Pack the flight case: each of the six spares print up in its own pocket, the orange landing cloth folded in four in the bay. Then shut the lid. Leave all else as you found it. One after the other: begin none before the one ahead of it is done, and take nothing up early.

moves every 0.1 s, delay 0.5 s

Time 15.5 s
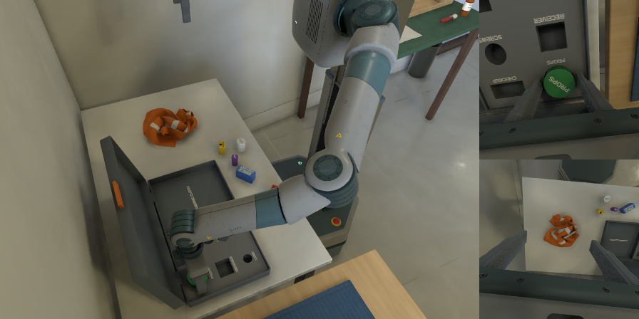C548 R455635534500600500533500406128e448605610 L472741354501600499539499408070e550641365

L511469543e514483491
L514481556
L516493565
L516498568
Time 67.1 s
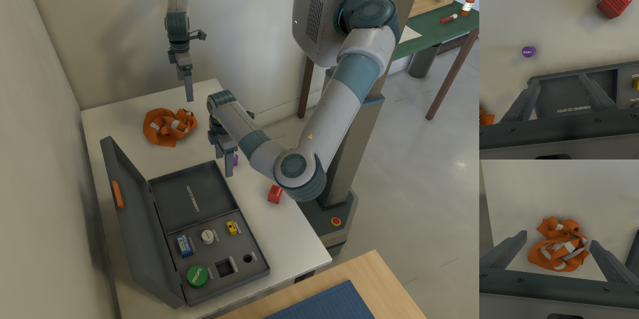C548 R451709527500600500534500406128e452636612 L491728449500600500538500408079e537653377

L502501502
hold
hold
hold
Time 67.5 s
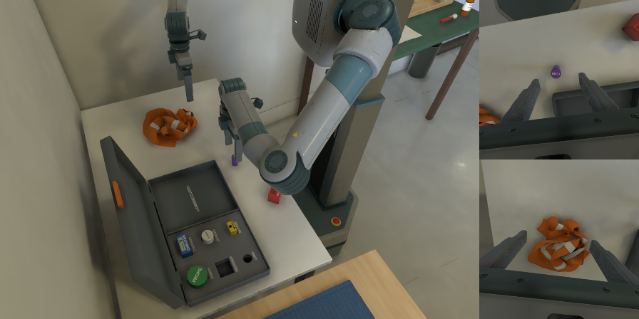C548 R451709527500600500534500406128e452636612 L497730465500600500538499408079e530660387

hold
L501500499
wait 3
L501510500500500501479
L501521500
L501529499500499501500
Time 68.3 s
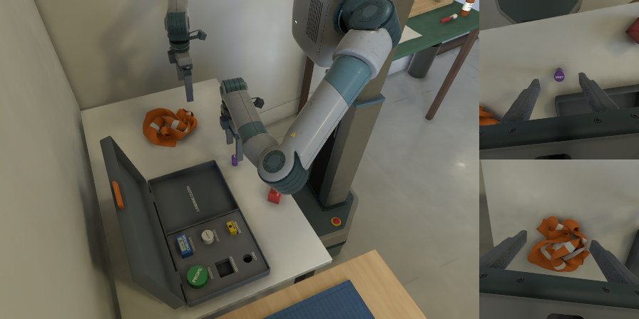C548 R451709527500600500534500406128e452636612 L498731467501600500538500408079e529662388

L501529499
L501520499
hold
hold
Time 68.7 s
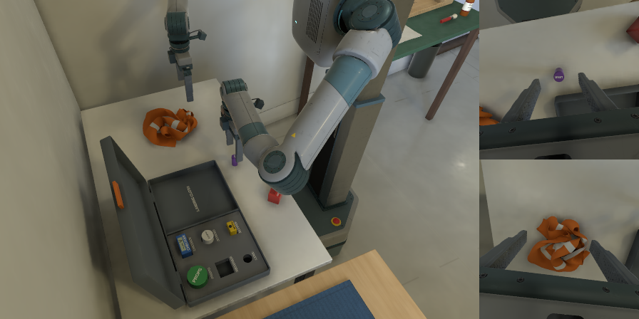C548 R451709527500600500534500406128e452636612 L498732466500600500538500408062e529662388

hold
hold
L501499501500500500460
L501499500500500500460
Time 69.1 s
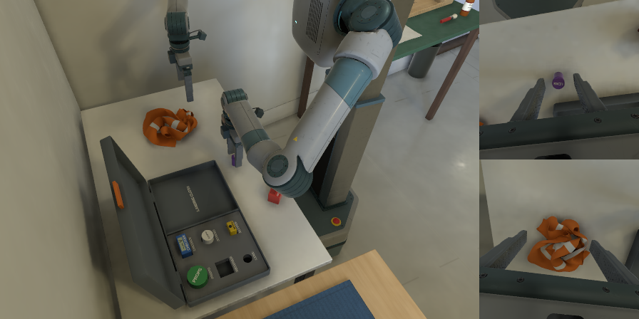C548 R451709527500600500534500406128e452636612 L498741466500600500539500408058e532666389

L501499500500500500460
L501500500500500500472
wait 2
L501493500
L501481500
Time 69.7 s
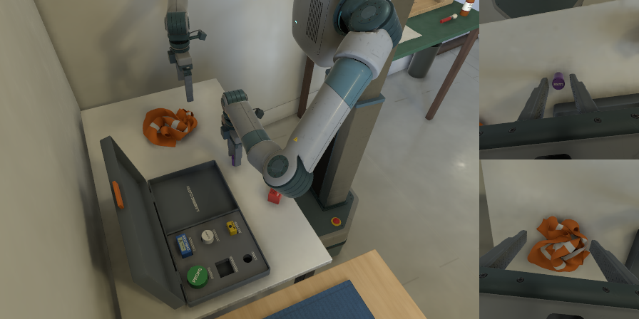C548 R451709527500600500534500406128e452636612 L498741466500600500539500408028e533667389

L501465496e492481492
L502451487
L503451472
L506464454
L508481439
L509492430
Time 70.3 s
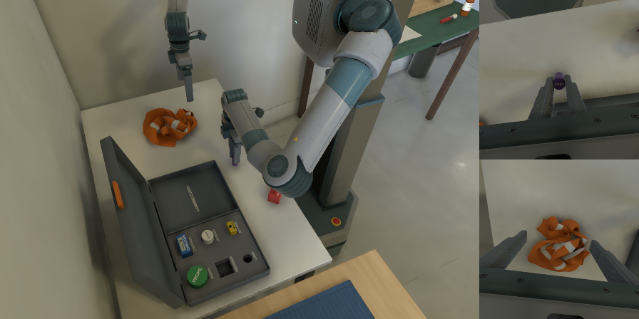C548 R451709527500600500534500406128e452636612 L498740466500600500539500408023e532666389

L509497428
L508498427e553470464
L508499428e553470468
L508499427e551470473
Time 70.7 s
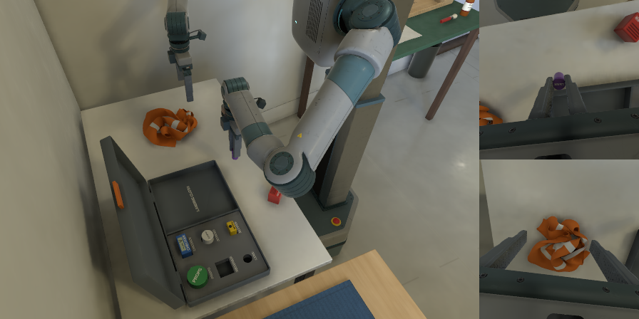C548 R451709527500600500534500406128e452636612 L498725459499600500539500408023e533657381

L508499427
L508499427
L508499428
L509499428
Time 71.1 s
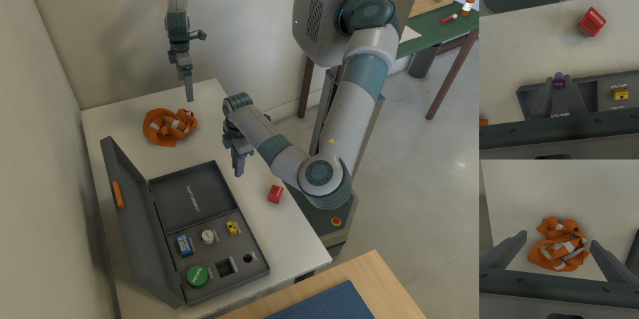C548 R451709527500600500534500406128e452636612 L501724436500600500539500408023e551648367

L509499428499500500500
L509499428
L508502431
L507509436e517489497
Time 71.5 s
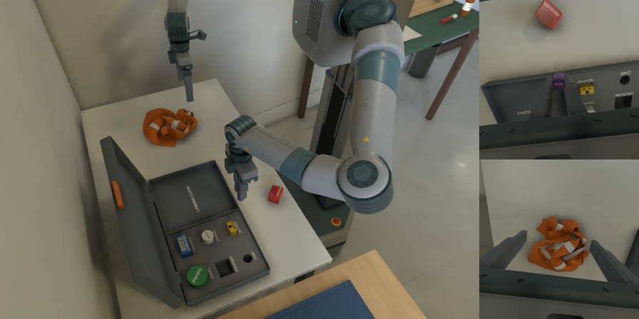C548 R451709527500600500534500406128e452636612 L503723412500600501539500408023e568638359

L506517450
L504525469
L502524486
hold
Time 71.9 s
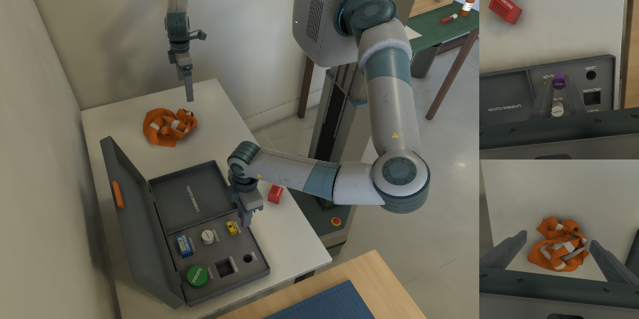C548 R451709527500600500534500406128e452636612 L506724388500600500539500408023e581632356

L501506500
hold
hold
hold
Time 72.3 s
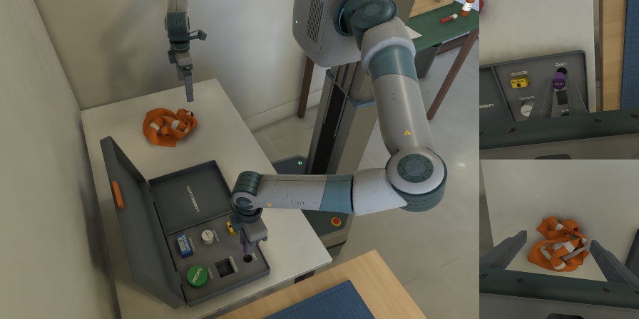C548 R451709527500600500534500406128e452636612 L508728370500600500539500408023e586629355

hold
L500499501
L499499502
L499498502
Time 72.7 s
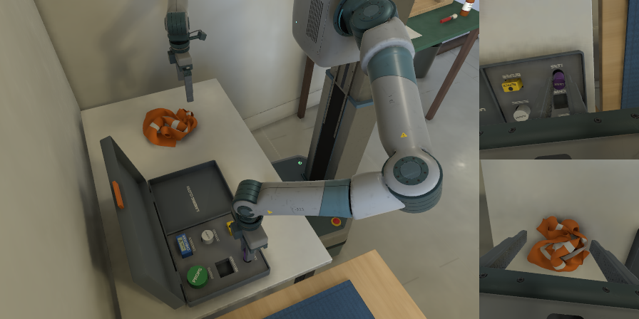C548 R451709527500600500534500406128e452636612 L508733369500600500539500408023e585631355

hold
hold
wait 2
L501500502500501500500
L501502502
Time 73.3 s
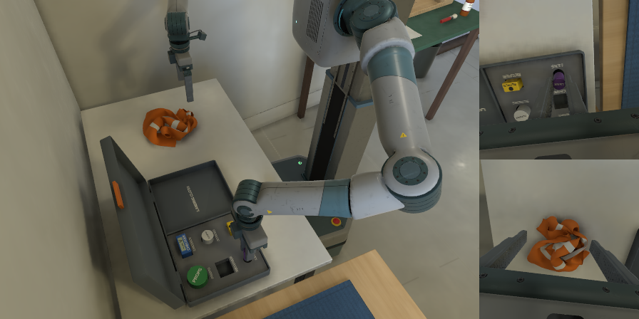C548 R451709527500600500534500406128e452636612 L508733369500600500539500408023e585631355

L501504503
L501505502
L501505501
L501506501
L501506501
L501506501
L501506501
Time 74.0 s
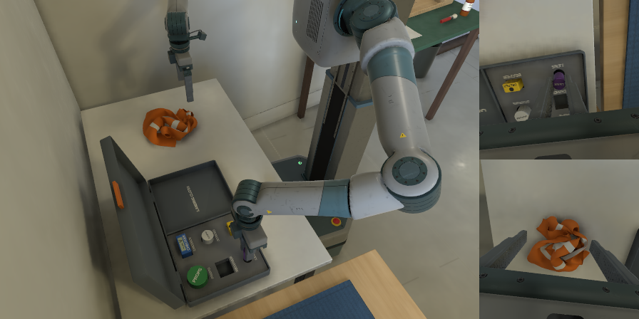C548 R451709527500600500534500406128e452636612 L508733369500600500538500408023e585631356

L501506501
L501506501
L500506501
L500506501
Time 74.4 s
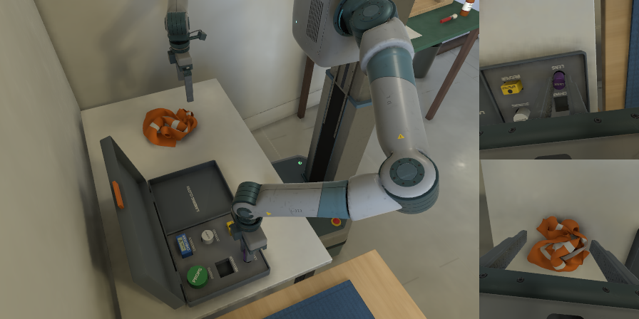C548 R451709527500600500534500406128e452636612 L508736369500600500538500407023e584632356

L501505501
L501503501
hold
hold
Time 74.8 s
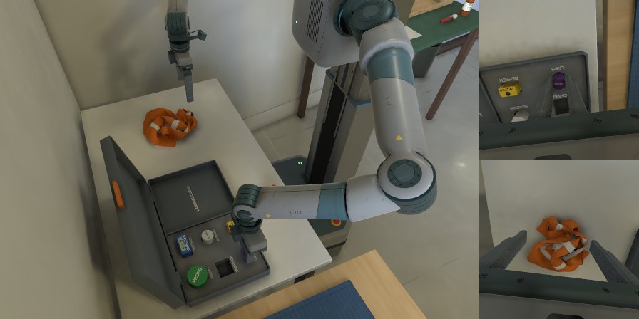C548 R451709527500600500534500406128e452636612 L508738369500600500538500408023e584633356

L501500501500500500540
L501500501500500500540
L500500501500500500540
L500499501500500500518
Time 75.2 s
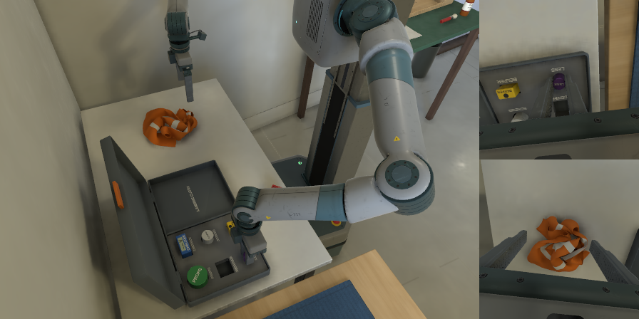C548 R451709527500600500534500406128e452636612 L508740369500600500538500408023e583634356

hold
hold
L501496501
L501487501
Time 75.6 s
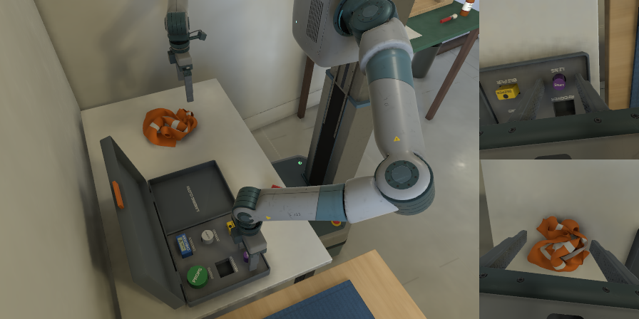C548 R451709527500600500534500406128e452636612 L508740369500600500538500408067e583635356

L502476503500501500500
L506465513500504500500
L511462526500509500500
L518471541500515500500
L523484552500520500500
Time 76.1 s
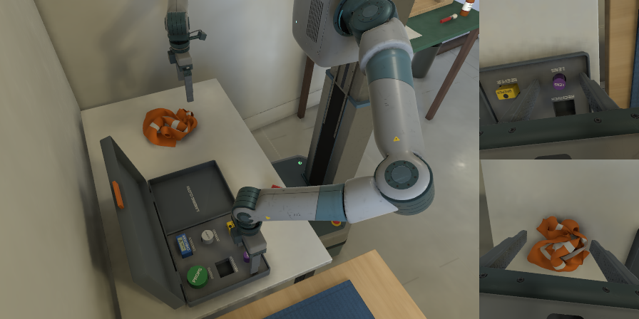C548 R451709527500600500534500406128e452636612 L508740369500600500538500407080e583635356

L526494559501523500500
L527498562501524500500
L527499562501524500500e493506502
L526499562501523500500
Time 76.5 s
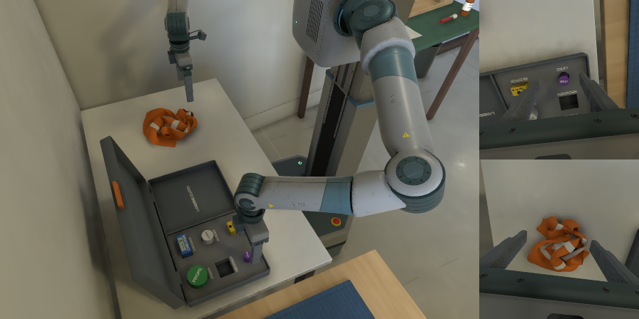C548 R451709527500600500534500406128e452636612 L510730374500600500533500405080e586631355

L526499562501523499500
L527499562500523499500
L527500561500523499500
L526503558500522500500
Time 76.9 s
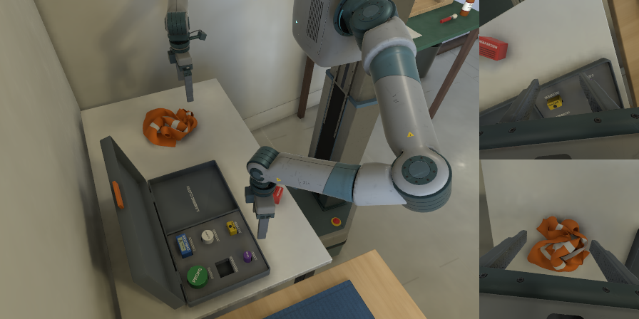C548 R451709527500600500534500406128e452636612 L518727392499600500508500400080e589630355

L520507546501518500500
L514510532501512500500
L508508518
L504505508500503500500
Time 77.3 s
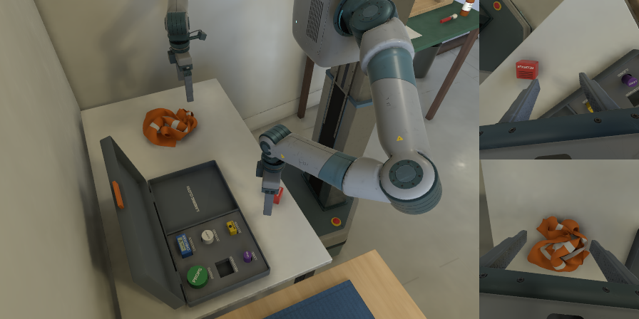C548 R451709527500600500534500406128e452636612 L526727413500600500481500402080e585634356

hold
L501500501
hold
hold
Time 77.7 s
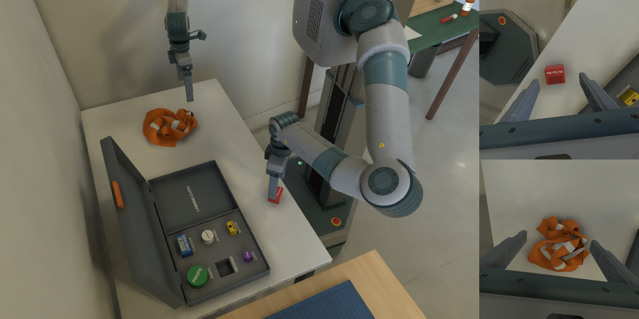C548 R451709527500600500534500406128e452636611 L532730427500600500463500407080e579641358

L500506501
L500518502
L500527502
L500531502
L500525501e495510504
L501515501
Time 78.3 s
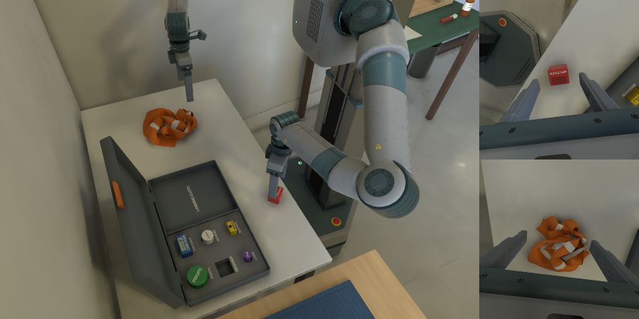C548 R451709527500600500534500406128e452636612 L533731428500600500461500408080e578643359

L501506501
hold
hold
L501499501500500500460
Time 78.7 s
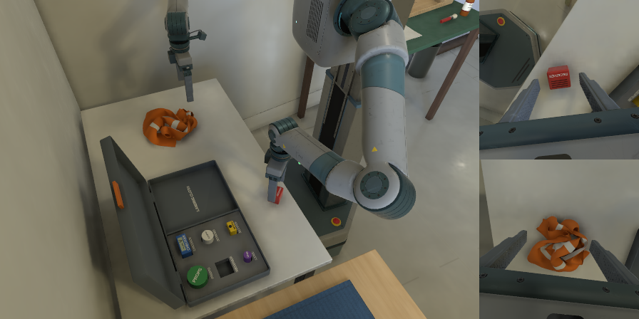C548 R451709527500600500534500406128e452636612 L533738428500600500461500408080e577647360

L501499501500500500460
L501499501500500500460
L500499501500500500460
L500499500500500500490
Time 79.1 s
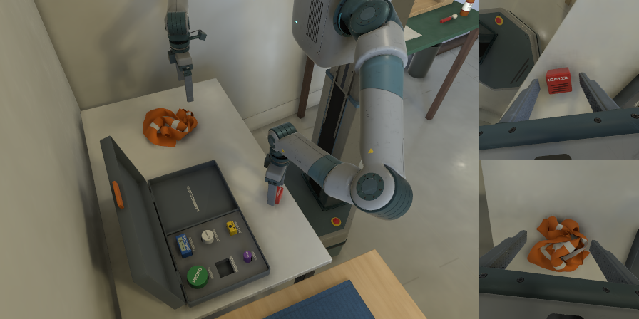C548 R451709527500600500534500406128e452636612 L533742428500600500461500408080e577648361

L500499500500500500490
L501499500500500500490
L501492501
L501481501
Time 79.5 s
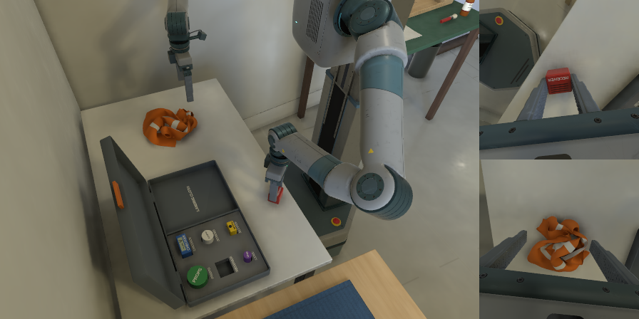C548 R451709527500600500534500406128e452636612 L533742428500600500461500408045e577648361

L498465498500499500500
L495452492500498500500
L488453479500493500500
L479465465500488500500
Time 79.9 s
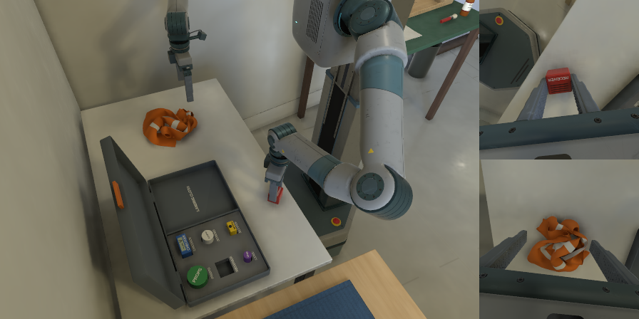C548 R451709527500600500534500406128e452636612 L533742428500600500461500408045e577648361

L471480453500484500500
L466491446500481500500
L464496443499480500500
L463498442499480500500
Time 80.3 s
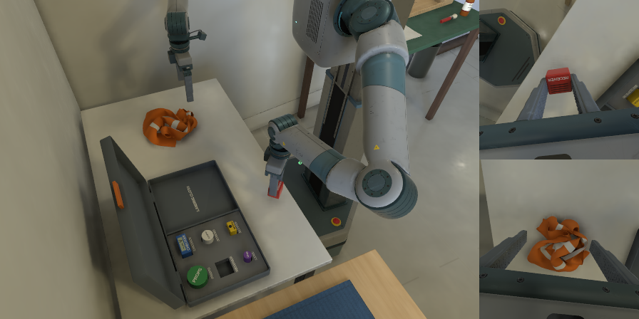C548 R451709527500600500534500406128e452636612 L531729426500600500463500407045e578641358

L464498443499480500500e497490498
L464498443499480501500e494492499
L464498443499480501500e491493499
L464499443499480501500
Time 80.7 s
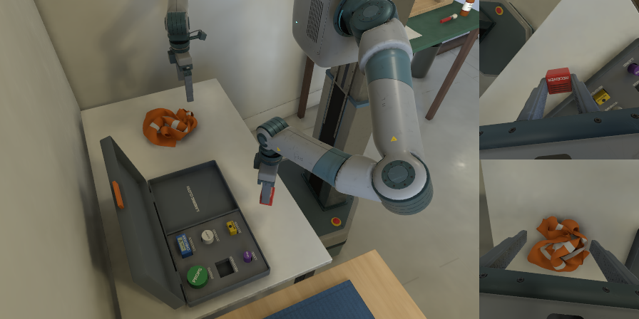C548 R451709527500600500534500406128e452636612 L522724412500600501480501402045e582635356

L464499443499480501500
L464499443499480500500
L466503446499481500500
L470511452499483500500
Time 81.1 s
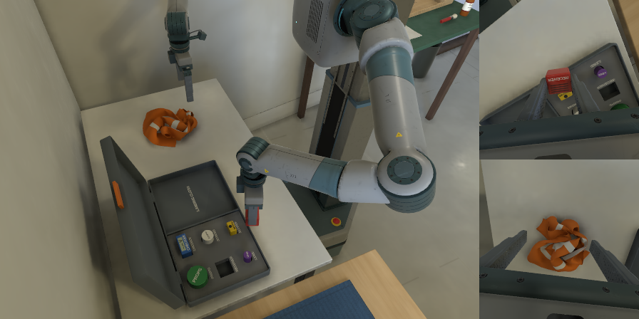C548 R451709527500600500534500406128e452636612 L510724393501600501502501400045e582631356

L478519465499488501500
L487526479499493501500
L495523491
hold
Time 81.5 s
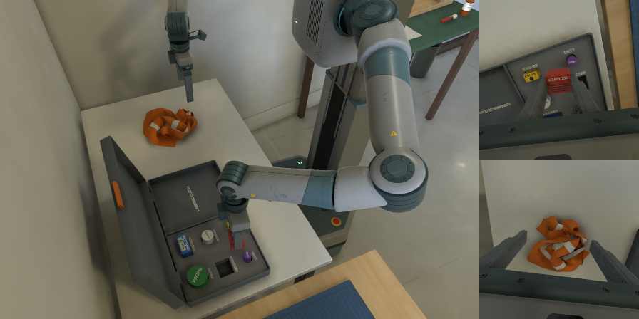C548 R451709527500600500534500406128e452636612 L498724374501600501525501403045e578631356

L501505501
hold
hold
hold
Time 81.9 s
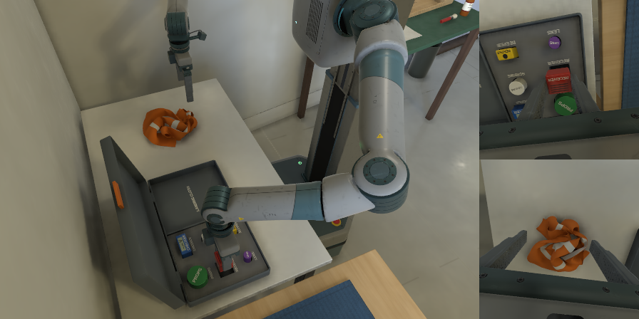C548 R451709527500600500534500406128e452636612 L491731362501600501538501407045e571634357

L501499501
L502500501500499500500
L503502500
L503503500
L502504500
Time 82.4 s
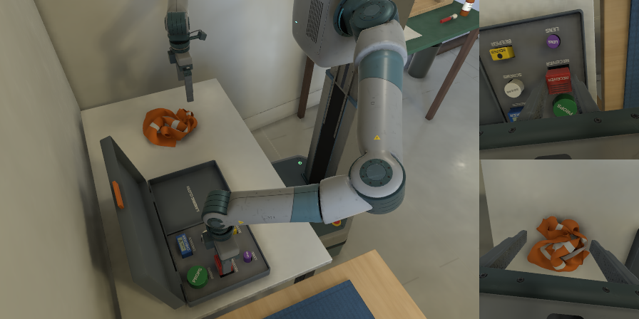C548 R451709527500600500534500406128e452636612 L490734362500600500538500408045e570636358

L501505501
L500506501
L500506501
L501506501
L501506501
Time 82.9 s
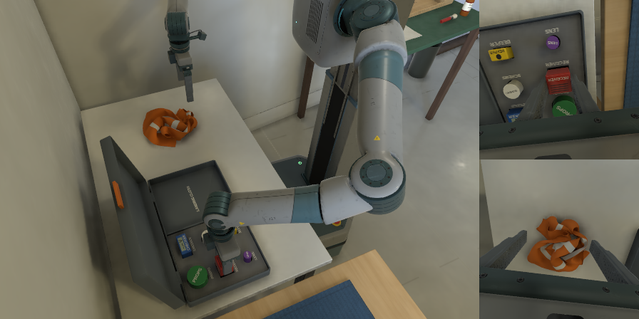C548 R451709527500600500534500406128e452636612 L491735362500600500539500408045e571636358

L501506502
L500506502
L500506502
L500506501
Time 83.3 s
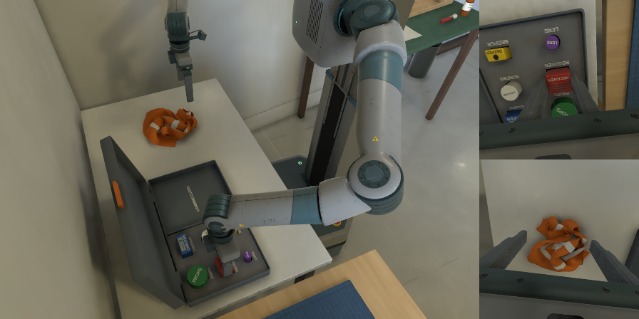C548 R451709527500600500534500406128e452636612 L491737362500600500539500408045e570637358

hold
hold
hold
R500500501500500500460 L501501500500500500514
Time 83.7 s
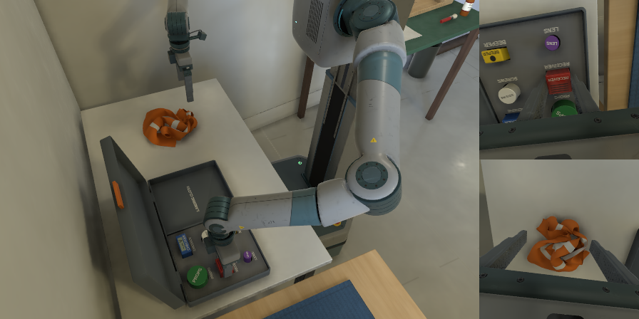C548 R451709527500600500534500406128e452636612 L491739362500600500539500408045e570638359

R500500501500500500460
R501499501500500500460
R501499501500500500460
R501499501499500500460
